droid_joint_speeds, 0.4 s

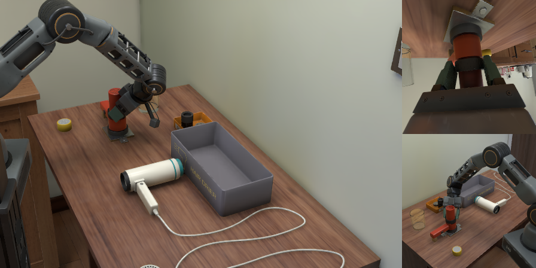R joints 65 48 89 36 73 37, 341 -360 84, 37 56 -74, -84 54 -1, 56. Torso joints 522. Base. Camera -1197 -422 919, 85 -11 -51, -11 -99 3

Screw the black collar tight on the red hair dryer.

[0.10, -0.48, 0.96, 1.13, -1.03, 0.25, 0.45, 0.000, 0.000, 0.000, 0.000]
